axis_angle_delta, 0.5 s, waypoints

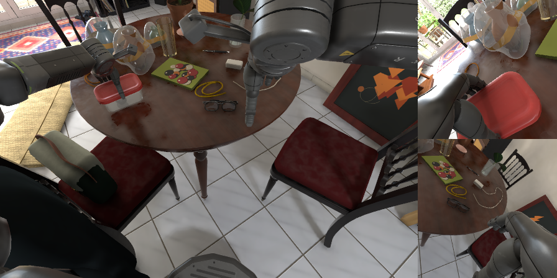R 432 6 1046, 0 0 -100, 100 0 0, 96, tips 15 -12 123, 21 106 124, 4 106 125, -13 107 122, -28 104 102. L 642 499 831, 6 1 -100, -71 -70 -5, 95, tips 14 10 123, 21 -99 125, 5 -99 125, -12 -99 122, -28 -95 107. Camera 110 19 1326, 58 14 -80, 22 -98 -2

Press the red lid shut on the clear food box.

right position: 0.0 0.0 0.0; rotation: 0.67 -0.74 -0.09 0.1; thumb: 0.0 0.0 0.0
left position: 0.4 0.5 -0.7; rotation: 0.50 0.86 0.13 2.6; gripper: 8.0; thumb: 0.1 -1.5 0.3; index: 0.0 0.8 0.1; middle: -0.1 0.4 0.1; ring: 0.1 0.3 0.0; little: 0.0 0.1 0.0
